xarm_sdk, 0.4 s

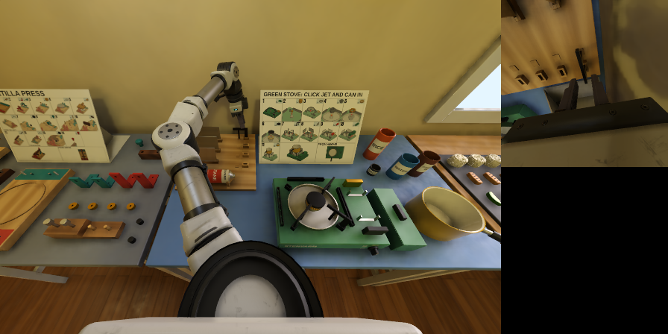R 899 38 106, 0 -20 -98, 100 -1 0, 26. Base. Head 0 50. Camera 247 0 568, 64 0 -77, 0 -100 0
arm.set_servo_cartesian([899.1, 38.0, 106.0, 179.9, 11.6, 89.6])
arm.set_gripper_position(198)
base.move(0.0, 0.0, 0.0)
head.move(0.1, 50.0)

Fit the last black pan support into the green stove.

arm.set_servo_cartesian([899.0, 22.6, 65.9, 179.9, 11.7, 89.6])
base.move(-0.1, 0.0, 0.0)
